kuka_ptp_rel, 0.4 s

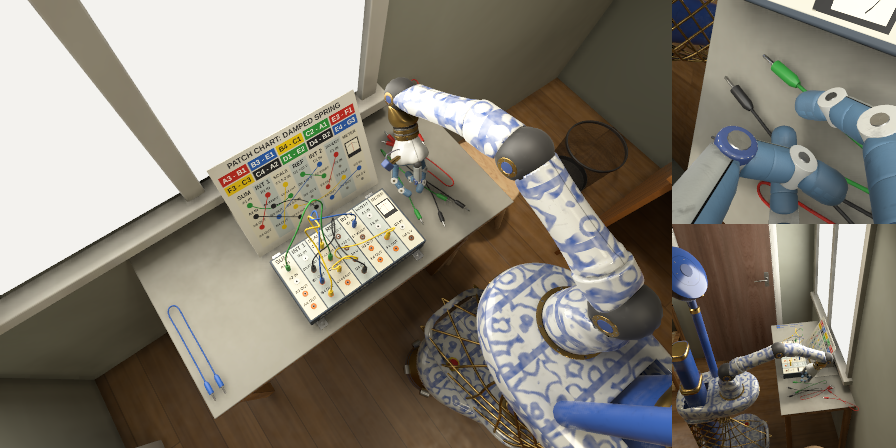R joints -2 63 1 56 10 99 15, 520 66 61, -62 15 -77, 74 -19 -64, 26, tips 0 28 102, 15 9 146, -15 9 147. Torso joints 459. Base. Camera 263 509 995, 30 -22 -93, -58 -82 1

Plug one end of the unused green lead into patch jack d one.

PTP_REL {A1 -0.26, A2 0.17, A3 0.08, A4 2.82, A5 0.11, A6 -2.71, A7 -0.06}
GRIP(25.7)
